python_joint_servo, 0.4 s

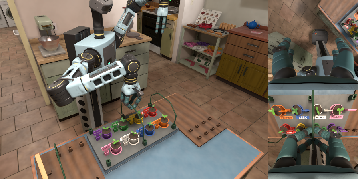R joints 70 85 -51 121 -81 107 -13, 372 -361 233, 1 0 -100, -65 -76 -1, 1, tips 19 -8 130, 19 9 131, -19 8 131, -19 -9 130. L joints 158 30 -127 80 -37 106 -51, 416 186 464, 0 0 -100, 0 -100 0, 112, tips 19 66 131, 19 -66 131, -19 -66 131, -19 66 131. Torso joints 687. Base. Camera 555 -958 753, -22 79 -57, 96 28 1
right.servo_j([1.230, 1.490, -0.883, 2.105, -1.417, 1.875, -0.229])
right.gripper.move(0.001)
right.move_thumb(0.019, -0.008, 0.130)
right.move_index(0.019, 0.009, 0.131)
right.move_middle(-0.019, 0.008, 0.131)
right.move_ring(-0.019, -0.009, 0.130)
left.servo_j([2.760, 0.518, -2.217, 1.403, -0.641, 1.850, -0.896])
left.gripper.move(0.112)
left.move_thumb(0.019, 0.066, 0.131)
left.move_index(0.019, -0.066, 0.131)
left.move_middle(-0.019, -0.066, 0.131)
left.move_ring(-0.019, 0.066, 0.131)
torso.move(0.687)
base.move(0.000, 0.000, 0.000)

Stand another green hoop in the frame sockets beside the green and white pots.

right.servo_j([1.221, 1.445, -0.900, 2.107, -1.444, 1.856, -0.193])
right.gripper.move(0.000)
right.move_thumb(0.018, 0.001, 0.126)
right.move_index(0.019, -0.007, 0.124)
right.move_middle(-0.019, -0.008, 0.123)
right.move_ring(-0.019, 0.006, 0.123)
left.servo_j([2.759, 0.525, -2.219, 1.418, -0.643, 1.840, -0.892])
torso.move(0.690)
